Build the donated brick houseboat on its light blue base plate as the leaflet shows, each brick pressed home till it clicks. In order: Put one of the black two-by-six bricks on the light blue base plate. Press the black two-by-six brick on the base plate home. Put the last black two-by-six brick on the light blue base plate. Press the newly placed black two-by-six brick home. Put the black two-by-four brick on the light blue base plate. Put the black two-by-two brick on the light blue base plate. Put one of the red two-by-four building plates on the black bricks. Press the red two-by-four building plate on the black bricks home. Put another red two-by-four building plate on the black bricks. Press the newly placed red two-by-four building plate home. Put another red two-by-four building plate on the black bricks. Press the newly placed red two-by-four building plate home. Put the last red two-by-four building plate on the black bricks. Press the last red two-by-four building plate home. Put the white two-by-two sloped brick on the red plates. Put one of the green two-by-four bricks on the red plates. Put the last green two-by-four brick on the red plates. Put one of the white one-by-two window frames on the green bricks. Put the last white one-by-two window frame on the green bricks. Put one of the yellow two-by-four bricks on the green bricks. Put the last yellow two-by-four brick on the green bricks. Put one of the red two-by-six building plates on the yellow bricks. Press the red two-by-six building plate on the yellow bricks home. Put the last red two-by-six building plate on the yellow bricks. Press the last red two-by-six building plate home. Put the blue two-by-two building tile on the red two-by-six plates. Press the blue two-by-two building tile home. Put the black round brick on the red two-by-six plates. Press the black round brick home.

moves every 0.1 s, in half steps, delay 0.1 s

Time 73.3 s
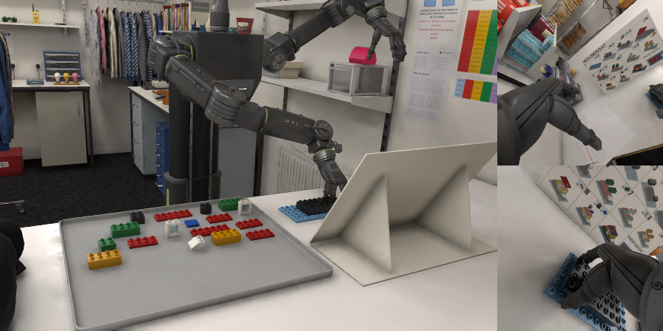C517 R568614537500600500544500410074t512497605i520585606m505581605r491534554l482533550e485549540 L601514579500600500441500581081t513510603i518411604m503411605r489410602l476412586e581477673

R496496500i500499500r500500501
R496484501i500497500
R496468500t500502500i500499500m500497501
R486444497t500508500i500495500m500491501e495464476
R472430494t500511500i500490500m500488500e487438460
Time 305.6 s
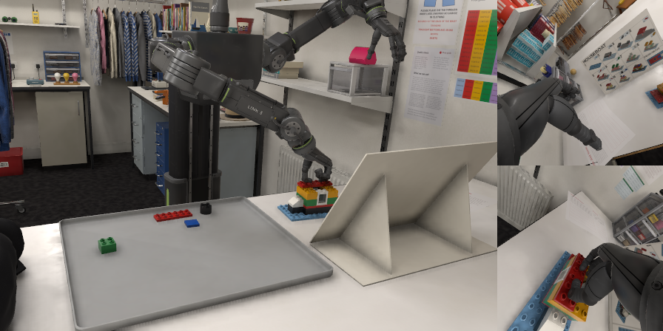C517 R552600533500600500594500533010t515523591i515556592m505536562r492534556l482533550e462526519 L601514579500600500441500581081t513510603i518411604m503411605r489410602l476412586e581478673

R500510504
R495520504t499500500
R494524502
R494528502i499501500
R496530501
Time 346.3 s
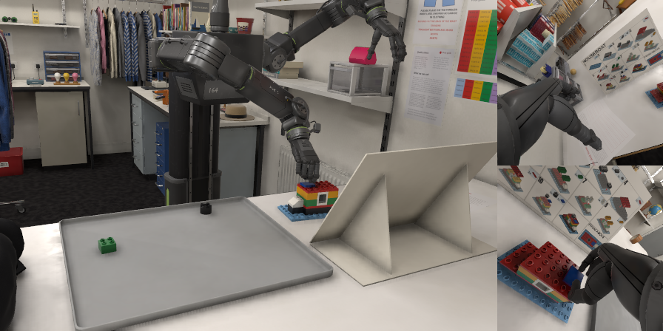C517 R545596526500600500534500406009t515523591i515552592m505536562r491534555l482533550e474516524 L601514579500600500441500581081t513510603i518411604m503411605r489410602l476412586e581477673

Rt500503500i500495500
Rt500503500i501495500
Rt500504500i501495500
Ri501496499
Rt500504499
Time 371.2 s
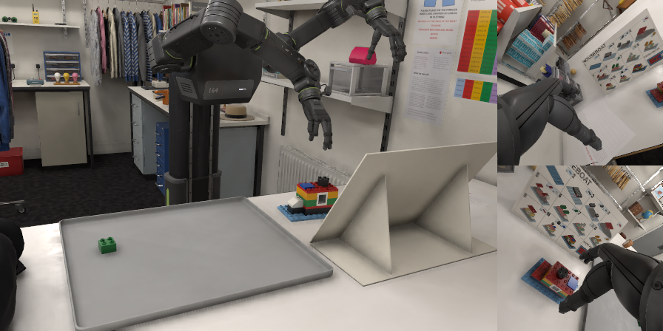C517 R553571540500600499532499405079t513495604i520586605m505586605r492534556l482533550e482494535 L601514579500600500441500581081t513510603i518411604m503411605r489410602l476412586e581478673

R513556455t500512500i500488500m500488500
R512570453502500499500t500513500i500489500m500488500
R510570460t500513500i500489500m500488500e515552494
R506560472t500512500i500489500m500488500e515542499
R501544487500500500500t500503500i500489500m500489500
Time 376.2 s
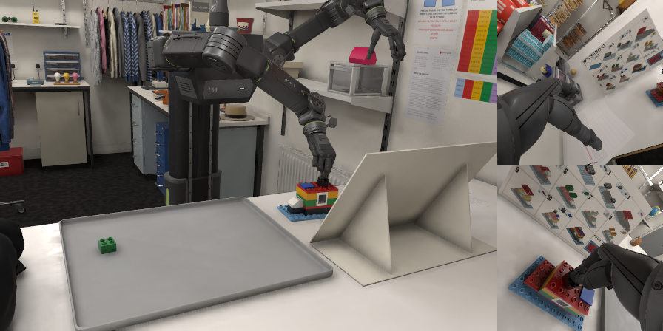C517 R557593530501600500532500405000t512538603i520538604m505539602r492535550l482533546e485512532 L601514579500600500441500581081t513510603i518411604m503411605r489410602l476412586e581478673

R496508501
R496498501
R496488501
R496478501l500500501
R496464501
R494454502i499500500
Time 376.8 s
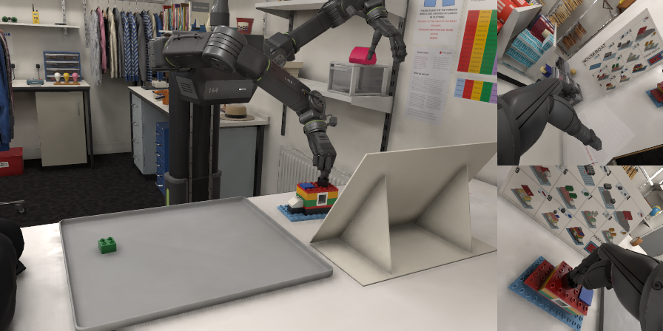C517 R557591530500600500532500405000t512538603i520539604m505541604r492535552l482533547e484511532 L602514579500600500441500581081t513510603i518411604m503411605r489410602l476412586e581478673

R493440509t500492502i501511503m501511503r500500501
R491432516t500469503i504530504m501528504r500500502l500500501e493458503
R488426530t500455501i501545500m501543502l501499502e491450505
R483430541t501461497i500534498m500533499e495440515
R481442546t501477496i497522495m499522496r500500501l500500501e500438522
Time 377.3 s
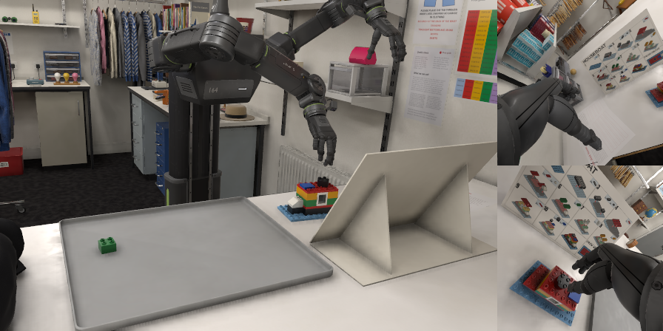C517 R556579532500600500532500405043t512512607i523567609m506568609r492535554l482533548e482504532 L601514579500600500441500581081t513510603i518411604m503411605r489410602l476412586e581478673

R482454543l500500501e502448521
R486474535m500504499r500499501
R488490524
R492502514
hold
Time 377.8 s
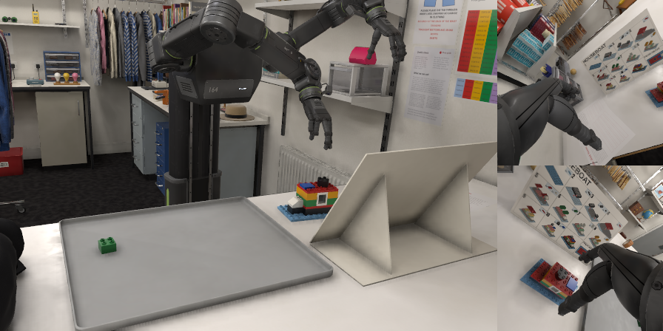C517 R553571540500600500532500405081t513490603i520585606m505590605r492534555l482532550e481494535 L601514579500600500441500581081t513510603i518411604m503411605r489410602l476412586e581477673

hold
R496498501
hold
hold
hold
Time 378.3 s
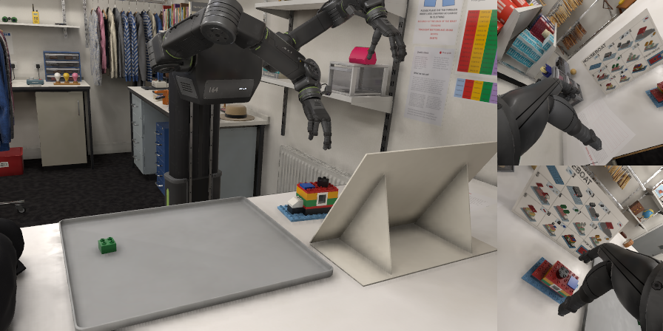C517 R553571541500600500532500405081t513489603i520585606m505589605r492534555l482532550e482494535 L601514579500600500441500581081t513510603i518411604m503411605r489410602l476412586e581477673

hold
hold
hold
hold
hold
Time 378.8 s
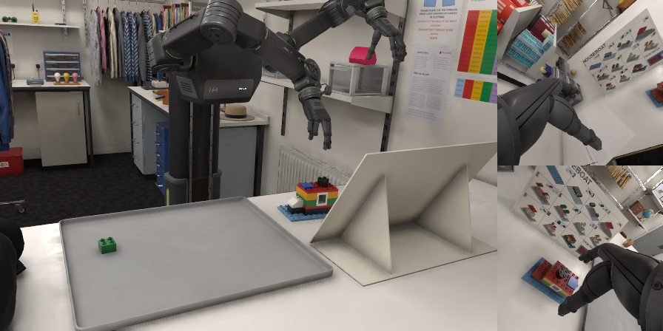C517 R553571541500600500532500405081t513489603i520585606m505589605r492534555l482532550e482494535 L601514579500600500441500581081t513510603i518411604m503411605r489410602l476412586e581477673

hold
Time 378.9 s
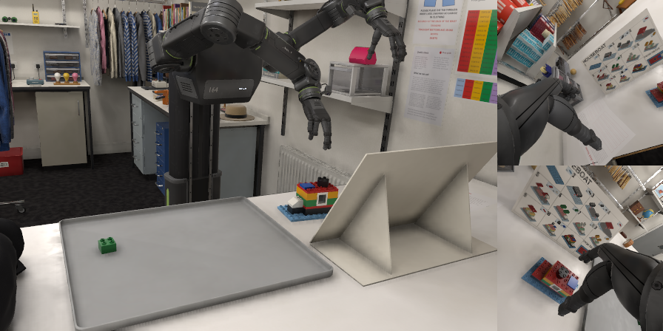C517 R553571541500600500532500405081t513489603i520585606m505589605r492534555l482532550e482494535 L601514579500600500441500581081t513510603i518411604m503411605r489410602l476412586e581477673

hold
hold
hold
hold
hold
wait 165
done
